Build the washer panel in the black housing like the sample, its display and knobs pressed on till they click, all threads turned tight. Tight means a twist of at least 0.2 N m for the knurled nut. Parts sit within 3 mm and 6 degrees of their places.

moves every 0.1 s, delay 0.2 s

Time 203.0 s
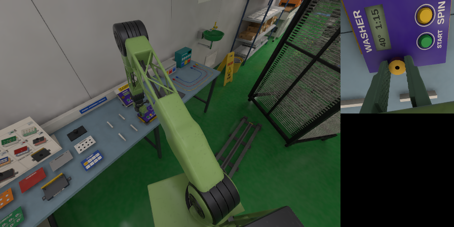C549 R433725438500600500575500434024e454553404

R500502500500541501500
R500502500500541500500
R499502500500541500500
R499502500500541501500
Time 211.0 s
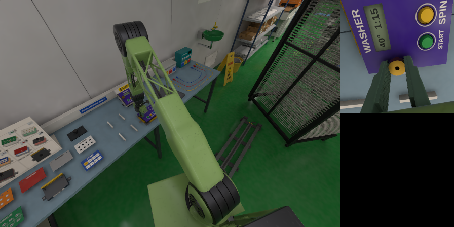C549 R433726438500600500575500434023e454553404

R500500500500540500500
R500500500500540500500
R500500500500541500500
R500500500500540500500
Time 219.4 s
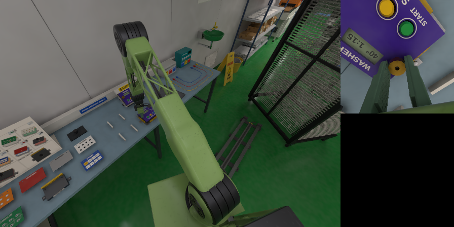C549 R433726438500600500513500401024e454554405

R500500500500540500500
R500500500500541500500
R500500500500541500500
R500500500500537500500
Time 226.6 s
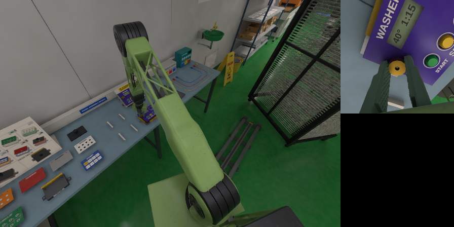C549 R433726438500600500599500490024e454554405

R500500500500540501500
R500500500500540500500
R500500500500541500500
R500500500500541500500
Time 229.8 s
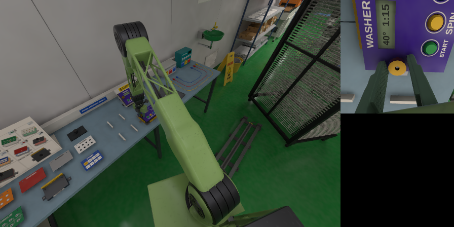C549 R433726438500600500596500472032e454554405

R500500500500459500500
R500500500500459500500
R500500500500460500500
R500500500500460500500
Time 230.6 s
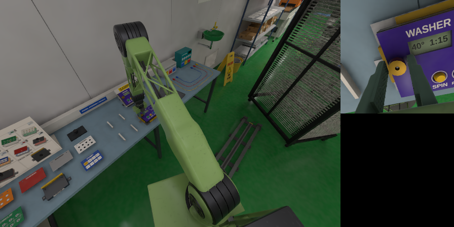C549 R433726438500600500564500577032e454554405

R500500500501460500500
R500500500500460500500
R500500500500460500500
R500500500500459500500
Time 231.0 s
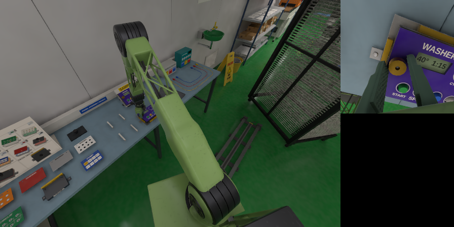C549 R433726438500600500507500600032e454554405

R500500500500459500500
R500500500500460500500
R500500500500460500500
R500500500500460500500
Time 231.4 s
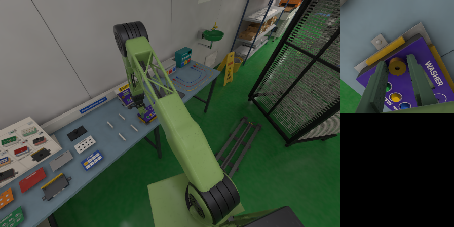C549 R433726438500600500440500580032e454554405

R500500500500460500500
R500500500501459500500
R500500500501459500500
R500500500500460500500
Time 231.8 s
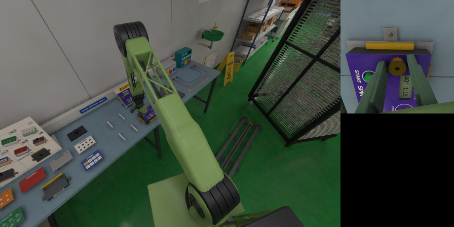C549 R433726438500600500405500530032e454554405

R500500500500460500500
R500500500500465500481
R500500500500494500500
R500500500500525500500
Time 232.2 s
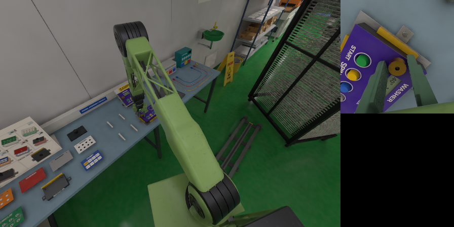C549 R433726438500600500404500472032e454554405

R500500500500538500500
R500500500500541500500
R500500500500541500500
R500500500500541500500
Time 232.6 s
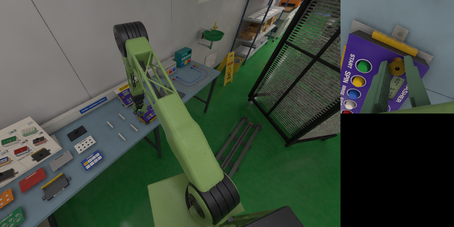C549 R433726438500600500401500512023e454554405

R500500500500540500500
R500500500500540500500
R500500500500541500500
R500500500500541500500
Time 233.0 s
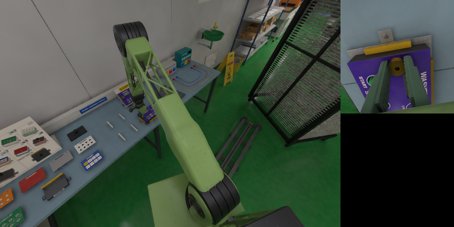C549 R433726438500600500427500568023e454554405

R500500500500540500500
R500500500500540500500
R500500500500540501500
R500500500500540501500
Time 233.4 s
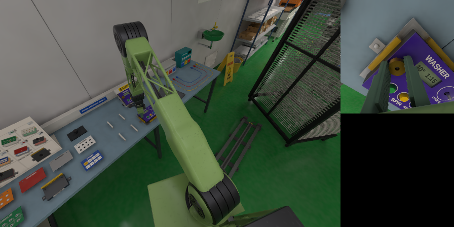C549 R433726438500600500480500598023e454554405

R500500500500541500500
R500500500499541500500
R500500500499540500500
R500500500500540500500
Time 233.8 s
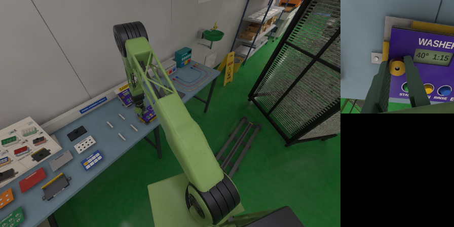C549 R433726438500600500542500591023e454554405

R500500500500541501500
R500500500500542501500
R500500499500542500500
R500500499500542500500
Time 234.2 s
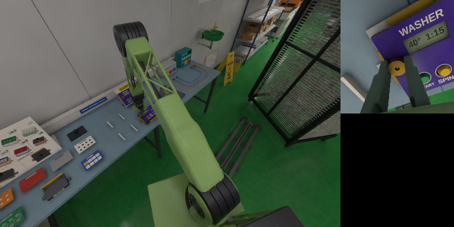C549 R433726438500600500586500551023e454554405

R500500500500543501500
R500500500500540501500
R500500500500525500500
hold
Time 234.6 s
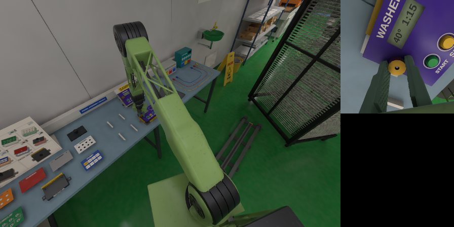C549 R433726438500600500599500484024e454554405

hold
hold
R500500500500516500500
R501500501500530500500
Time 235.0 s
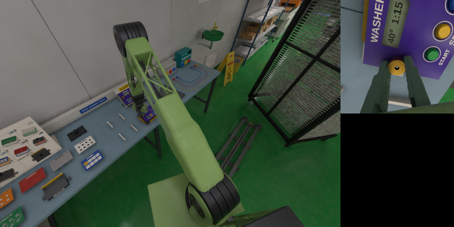C549 R433726438500600500597500477023e454554405

R501500500500522500500
R500500500500509500500
hold
hold
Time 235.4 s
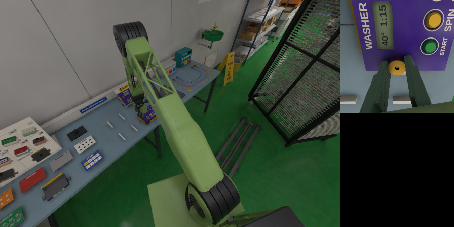C549 R433726438500600500587500451024e454554405

R501500500500502500510
hold
hold
hold
R501495503500499500500
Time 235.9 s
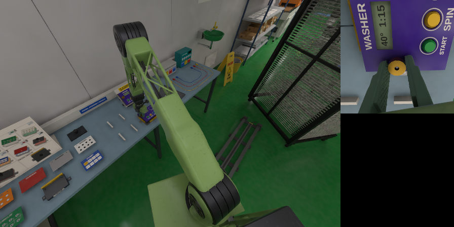C549 R433726438500600500587500450031e454554405

R504486507500497500500
R511485517500494500504
R519492531500489500500
R525499540499485500500
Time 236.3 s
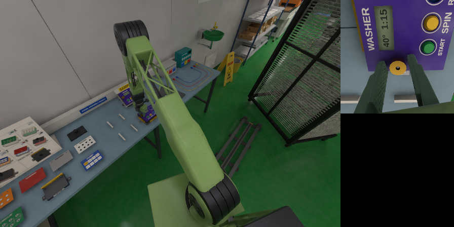C549 R434724439500600500587500452034e455552404

R527500543500484500500
R527500543500484500500
R527500543500483500500
R527500543500483500500
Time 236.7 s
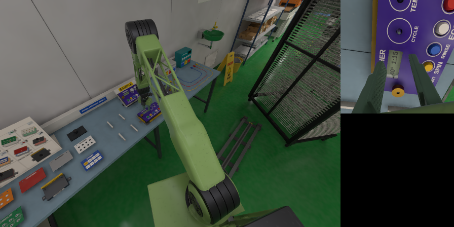C549 R444721456500600500596500470038e466553411

R527499543501484500500
R526500543501484500500
R527501543500484500500
R527500544500484500500
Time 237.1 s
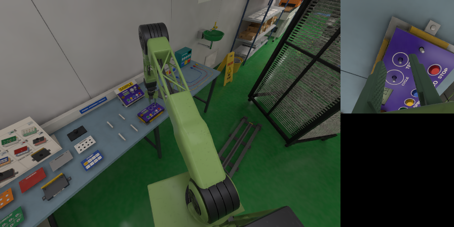C549 R458721477500600500600500499038e480561421

R527500543501484500500
R526500543501484500500
R526500543501483500500
R527501543500483500500
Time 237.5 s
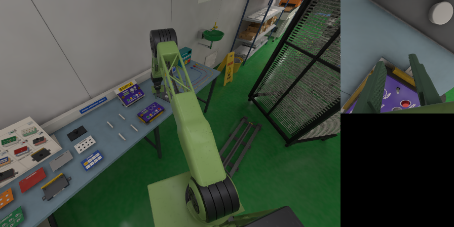C549 R468721494500600500598500521038e488566426

R527500543500484500500
R527501543501484500500
R527500543501484500500
R526500542501484500500
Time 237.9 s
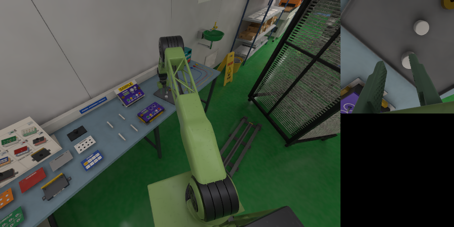C549 R480721513500600499589501545038e498577433

R525501540501485500500
R519505531501488500500
R511513518500494500500
R504513507500498499500
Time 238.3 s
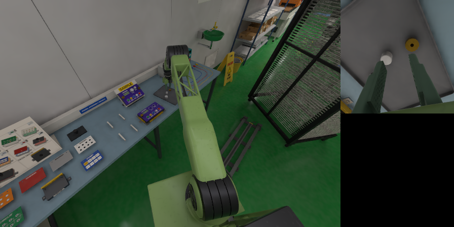C549 R492721532499600500575501566038e507591439

R500507502501499499500
hold
hold
hold
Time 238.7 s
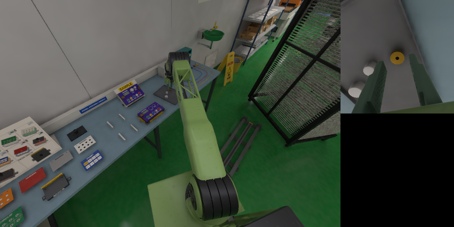C549 R494726537500600500571500570038e509599441

R500500500
R500501500
R501509499
R501516499
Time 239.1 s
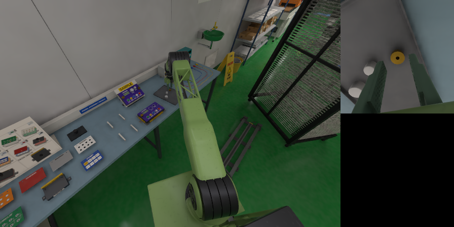C549 R494726537500600500571500570038e509599441

R500519500
R500515500
R500508500
R500503500
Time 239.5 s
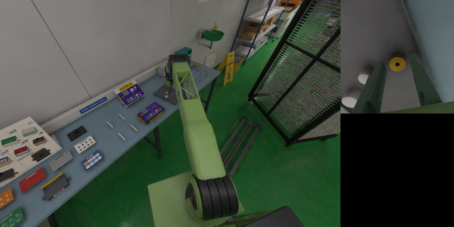C549 R495732537500600500571500570038e509603442

hold
R500500500500500501479
hold
R500500500500500500500
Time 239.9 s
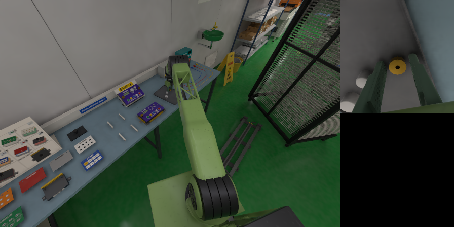C549 R495734537500600500571500570038e509605442

hold
hold
hold
hold
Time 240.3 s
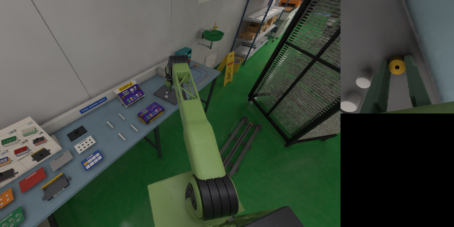C549 R495734537500600500571500570024e509605442

R500500500500500500490
hold
hold
hold
hold
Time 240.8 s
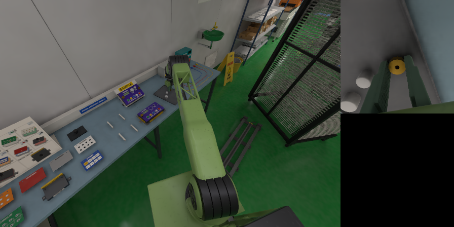C549 R495734537500600500571500570024e509605442

R500488500
R499476498
R495467488500496500500
R490469478500490500500
R485478468500486500500
